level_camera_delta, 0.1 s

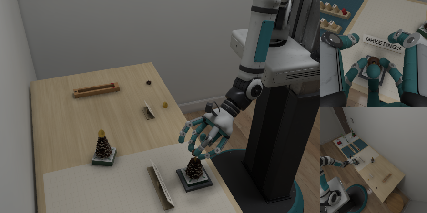R 112 760 779, -63 60 -49, 3 65 76, 50, tips 0 -57 147, 54 -18 147, 13 17 148, 12 -17 94, -20 -7 148. Base. Camera 891, 0 60 80, 100 0 0

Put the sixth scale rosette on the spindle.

R500511500500500500498t500500500i500500500m498498499r500500500l503502499 B500500500
